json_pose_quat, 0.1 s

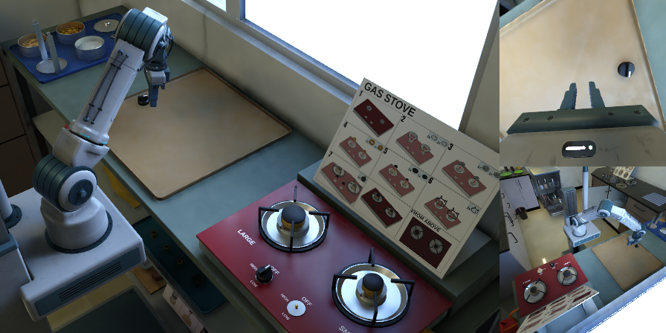R 478 350 83, -17 6 -98, 35 94 0, 24. Base. Camera -189 -1023 1114, 46 60 -66, 79 -61 0
{"arm": {"position": [0.478, 0.350, 0.083], "rotation": [0.088, -0.175, -0.981, -0.014], "gripper": 0.024}, "base": [0.000, 0.000, 0.000]}

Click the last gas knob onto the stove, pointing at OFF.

{"arm": {"position": [0.489, 0.405, 0.079], "rotation": [0.092, -0.192, -0.977, -0.017]}}
